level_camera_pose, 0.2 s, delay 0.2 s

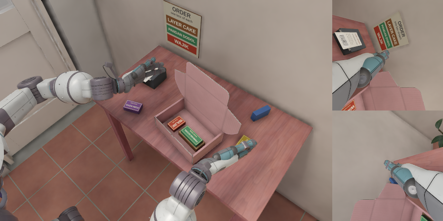R 157 716 421, 9 -2 100, 89 44 -7, 34, tips 78 126 92, 37 174 123, 6 185 131. L -53 716 687, 99 -1 -15, -14 -45 -88, 35, tips 72 -128 91, 38 -177 119, 6 -189 125. Base. Camera 964, -5 81 58, 100 6 0
R539679355509498600589544493034t500500500i500500500m500500500 L487679422599499485486455412035t500500500i500500500m500500500 B500500500

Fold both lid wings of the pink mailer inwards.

R544679364509498600589544493036t495502500i500503497m499504496 L496679425t500500501
